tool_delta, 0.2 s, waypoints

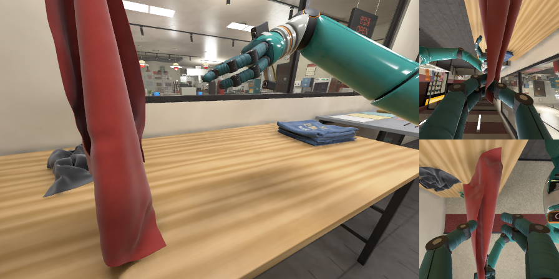R 14 -21 287, -82 43 -39, 45 4 -89, 41, tips 0 -29 145, 12 28 147, -12 28 147. L -157 -232 226, 78 49 37, -43 0 90, 0, tips 0 6 146, 12 -5 148, -12 -3 147. Base. Head -25 20. Camera 1084, 0 34 94, 100 0 0

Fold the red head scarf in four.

R519502495500500501501t500500500i500500500m500500500 L500500500500500500500t500481490i500516492m500513493
